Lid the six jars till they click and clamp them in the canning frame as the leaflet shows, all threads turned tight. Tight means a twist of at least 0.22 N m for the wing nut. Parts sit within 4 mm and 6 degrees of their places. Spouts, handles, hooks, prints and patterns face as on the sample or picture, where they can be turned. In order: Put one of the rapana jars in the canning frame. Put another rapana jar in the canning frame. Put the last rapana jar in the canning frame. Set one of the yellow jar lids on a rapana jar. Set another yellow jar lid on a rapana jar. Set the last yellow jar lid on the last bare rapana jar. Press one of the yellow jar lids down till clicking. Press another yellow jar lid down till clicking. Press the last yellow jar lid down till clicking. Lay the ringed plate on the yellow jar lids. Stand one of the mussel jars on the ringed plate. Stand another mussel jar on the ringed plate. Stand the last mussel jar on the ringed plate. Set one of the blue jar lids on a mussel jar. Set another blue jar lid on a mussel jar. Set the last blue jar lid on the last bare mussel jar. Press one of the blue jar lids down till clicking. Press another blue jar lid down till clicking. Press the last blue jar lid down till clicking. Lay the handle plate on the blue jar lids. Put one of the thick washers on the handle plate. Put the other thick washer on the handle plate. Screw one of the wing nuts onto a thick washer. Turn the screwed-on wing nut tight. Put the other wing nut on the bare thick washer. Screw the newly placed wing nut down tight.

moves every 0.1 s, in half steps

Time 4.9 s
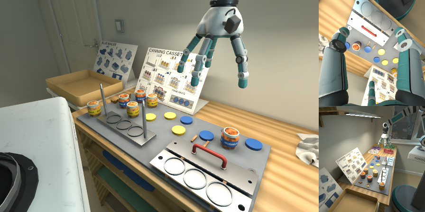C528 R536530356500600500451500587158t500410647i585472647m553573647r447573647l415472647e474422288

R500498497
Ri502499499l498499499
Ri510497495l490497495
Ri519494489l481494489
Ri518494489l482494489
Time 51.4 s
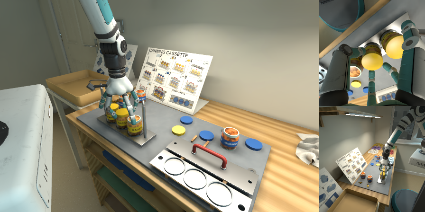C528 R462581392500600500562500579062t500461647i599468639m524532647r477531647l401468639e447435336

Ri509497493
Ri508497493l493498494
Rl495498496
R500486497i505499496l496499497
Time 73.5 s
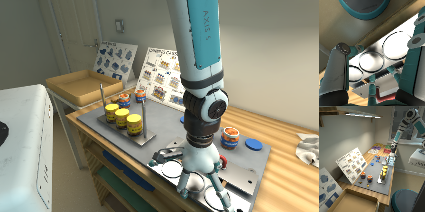C528 R523598324500600500564500577082t500455647i618462623m528542647r471542648l382461623e488440308

hold
hold
R497476500
R493450505
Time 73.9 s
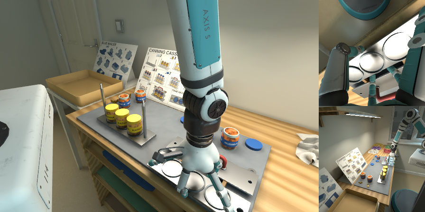C528 R522596324500600500564500577083t500457647i619461623m529544647r471544648l384462625e487439308

R483418517
R473392529
R465382538
R460384544
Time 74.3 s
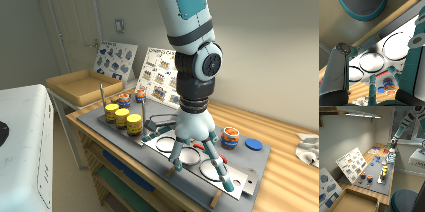C528 R517576330501600500564499577083t500457646i619461623m529544647r471544648l384462625e469427304

R457386547
R454390550
R444414563
R432440576
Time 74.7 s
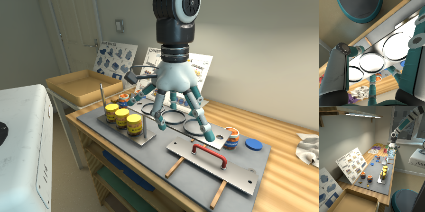C528 R506554342501600500564500577083t500457646i619461623m529544648r471544648l384462625e449419297

R425468588
R420488594
R415498596
R415500596
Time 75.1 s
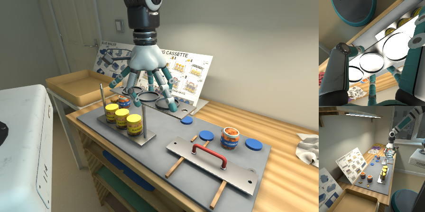C528 R489550362501600500564500577083t500457646i619461623m529544648r471544648l384462625e444419300

R415498596
R415498596
R418504593502502501500
R425508585
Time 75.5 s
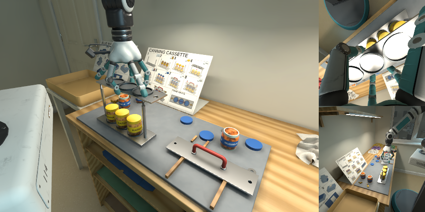C528 R471550383501600499564500577083t500457646i619461623m529544648r471544648l384462625e443421310

R444514563
R466518537
R487514515
R496502505
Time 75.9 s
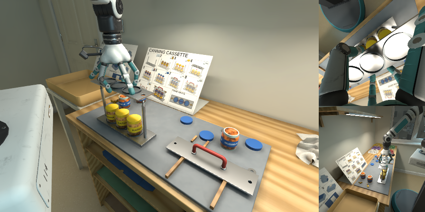C528 R462554393501600500564500577083t500457646i619461623m529544648r471544648l384462625e442424318

hold
hold
R498508496503498500500
R498520493504498498500
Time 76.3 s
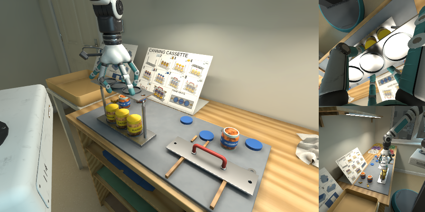C528 R462555393500600501564499577083t500457646i619461623m529544648r471544648l384462625e442424318

R498526493
R498526496
R498524499
R500522497
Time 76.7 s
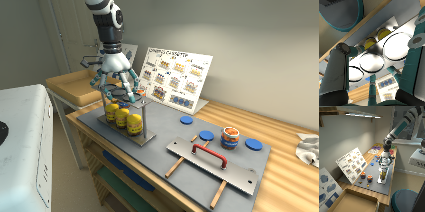C528 R462561392501600502564498577083t500457646i619461623m529544648r471544648l384462625e443426322

R500518497
R500514497
hold
hold
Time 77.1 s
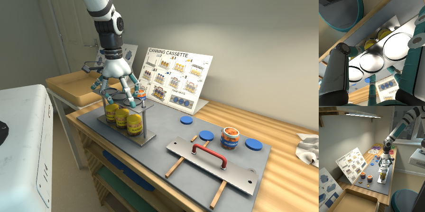C528 R462565392501600502564498577083t500457646i619461623m529544648r471544648l384462625e444427324

hold
R500496497
R500498497
R500512497
R500526497
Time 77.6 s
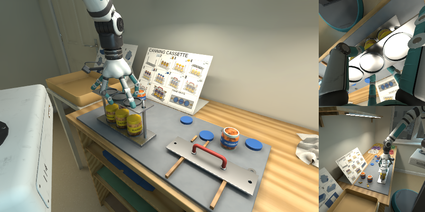C528 R462566392501600502564498577083t500457646i619461623m529544648r471544648l384462625e444428325

R500536497
R500538497
R500540497
R500540497
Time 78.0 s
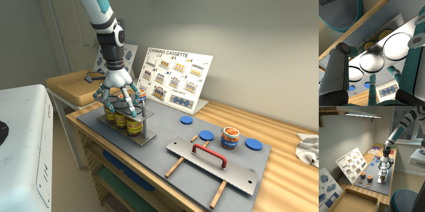C528 R462575392501600501564498577083t500457646i619461623m529544648r471544648l384462625e445431331

R500532497
R500520497
R498508496
hold
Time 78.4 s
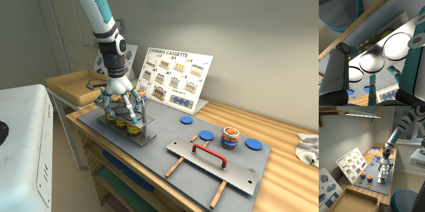C528 R462581392501600502564498577083t500457646i619461623m529544647r471544648l384462625e446434335

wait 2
R500500497t500501500i499500501m499495499r501495499l501500501
Rt500499500i500499500m500499500r500499500l501500500
Ri500500499m500501500r500501500l499500500
Rm501501500r499501500l499500499
Rt500500499m501501500r499501500
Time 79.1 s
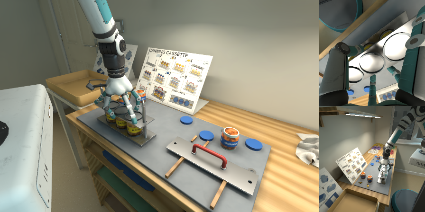C528 R462581392501600502564498577086t500456647i617462625m529546647r471546647l384463626e446434335

Rt500499500i502500498m501501500
Rt500495500m504504500r496504500
Rt500488500i501500499m507505499r493506499l501500501
Rt500486500i498500502m507506499r492506499l502500502
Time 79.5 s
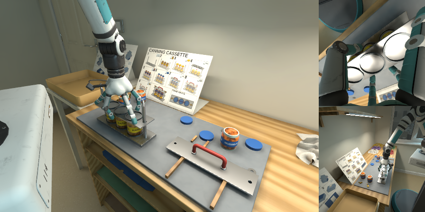C528 R462581392501600502564498577099t500448646i616462626m534550647r466550647l385463626e447434335

R498498499m505503499r495503499
Ri498501502m502500500r499500500l502500502
Rm500498500r501498500
R500490497m499497500r502497500
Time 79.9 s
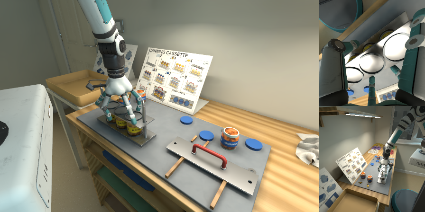C528 R462581392501600502564498577107t500440646i613463629m537551647r464551647l387463628e446434335

R500474497m498498500
R500464497m499498500
R500464497
R500474497
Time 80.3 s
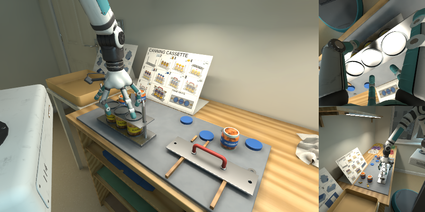C528 R462574392501600502564498577104t500440646i613464629m536549647r465549647l387463628e445431331

hold
hold
hold
R499476504t500503500m498497500r502497500
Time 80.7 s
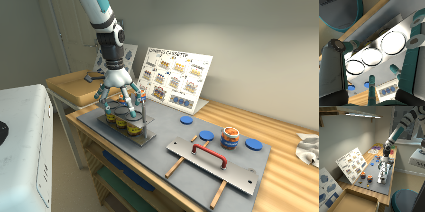C528 R462573392501600501564498577104t500440646i613464629m536549647r465549647l387463628e445431330

R497452513t500507500m496494500r504494500
R492428530t500510500m494492500r506492500
R491420550t500511500m493491500r506491500
R487456581t500511500m493491500r507490500
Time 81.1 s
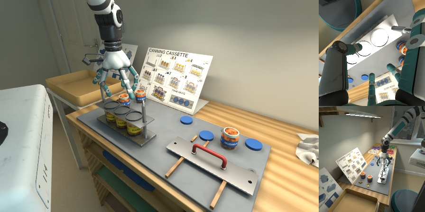C528 R460559402501600502564498577083t500452646i613464629m529540647r471541647l387463628e443428325

R484506605497502500500t500510500m493491500r507490500
R482536616t500505499i498500502m497496499r503496499l502501502
R482546614t500500501i499500500m500499500r500499500l500501501
R484554602502502501500t500501500m499499500r501499500
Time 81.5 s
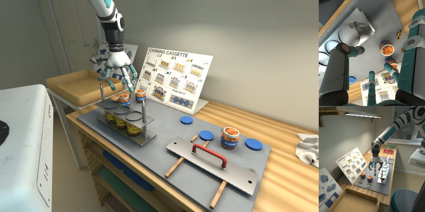C528 R456567427501600500564500576069t500458647i612464630m525535646r475535646l387464629e443440343

R486560588t500505499i499500501m497496499r503496499l501500501
R488552563t500514496i499500501m492490497r508489497l505501504
R492536538t500501500i503499497m499499500r501499500l500499500
R497516516l499500499
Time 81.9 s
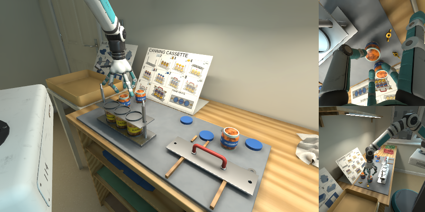C528 R454577439500600500565500576055t500465645i610464631m521529645r479529645l389464631e443454356

R500504503502500501500t500493502
Ri503499497l499500499
hold
R498500496
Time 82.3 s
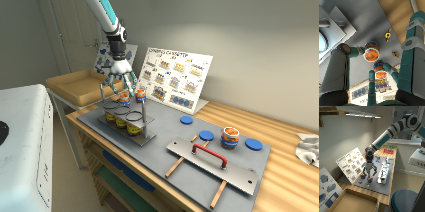C528 R454577439500600500565500576063t500460646i611464631m523532646r477532646l388464629e443455357

R500516497i503499497
R500534497
R500540497
R500534497
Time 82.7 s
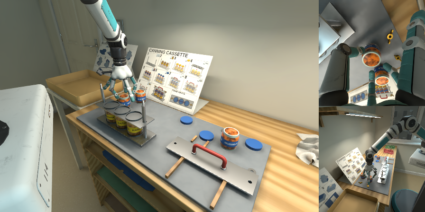C528 R454584440500600500565500576063t500460646i611464630m523532646r477532646l388463629e443459359

R500520497
hold
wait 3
Rt500503500i501500499m499498500r501498500
Rt500506500m496495500r503495500
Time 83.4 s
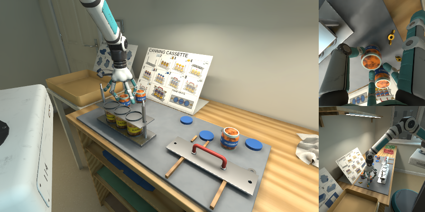C528 R454586440500600500565500576061t500461646i611464631m523532646r477531646l388463629e443460360

Rt500509500m494492500r505492500
Rt500511500m493491500r507491500
Rt500511500m493491500r507491500
Rt500501499m500500499r500500499
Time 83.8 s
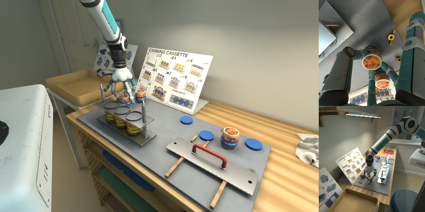C528 R454586439500600500565500576045t500469648i610464632m518525648r482525648l388463629e443460360

Rt500503497i499500500m499498498r501499498l504501504
Ri497501503l506502505
R500486494t500507498i495501504m497494498r503495498l506502505
R498466490i496501503m497495499r503495499l506502505
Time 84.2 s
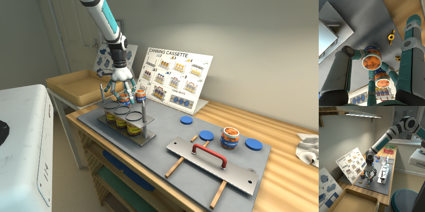C528 R454585439500600500565500576046t500469646i606466636m518525646r482525646l393465634e443459359

R495440478l506502505
R494414461i496501503l506502505
R491398445i496502503l506502504
R489396436l503501502
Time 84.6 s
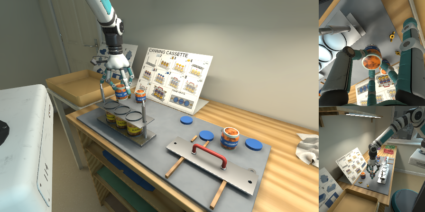C528 R453567430500600501565499576046t500469647i601467639m518525647r482525647l400468640e442446349

R487398431
R487398429500498500500i498501501l502501501
R488414424
R488440419i498500501l503501501
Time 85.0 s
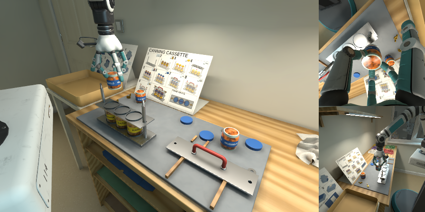C528 R451547415500600502564499577046t500469647i599468640m518525647r482525647l403468641e439430331

R489490427497498500500i497501502l503501502
R490548447i497501502m496495498l504501502
R494576466
R498562480
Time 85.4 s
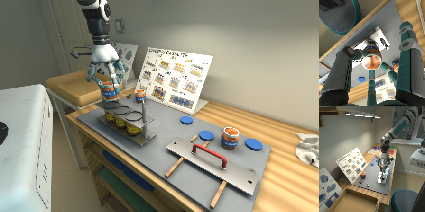C528 R449557404500600500564500577045t500469647i596469642m518525647r482525647l407470643e439428326

R499534489
hold
hold
R500496497
hold
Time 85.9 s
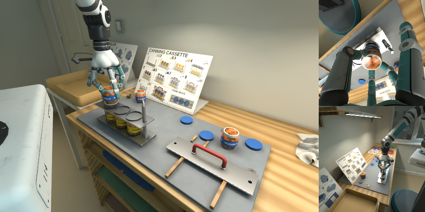C528 R449560404500600500564500577045t500469647i596469642m517525647r482525647l407470643e439429328

R500502497
R498512496
R498518496
R498518496
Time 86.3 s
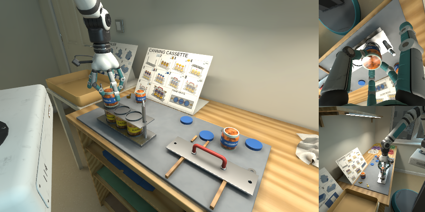C528 R449563403500600500564500577045t500469647i596469642m517525647r482525647l407470643e439430330

R498510499
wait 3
R500500497t500503499m499497499r502498499
Rt500499500m500499500r500499500
Rm500501500r500501500
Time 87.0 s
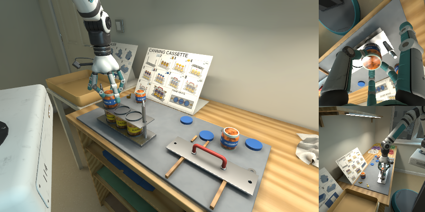C528 R449565404500600500564500577047t500468647i596469642m518525647r481525647l407470643e439430331

Rm500501500r499501500
Rt500499500m501501500
Rm501501500r499501500
Rt500495500i501500499m503504500r497504500l499500499
Rt500493500i509497494m505507500r495507500l490497494
Ri512496492m504506500r496506500l485495490
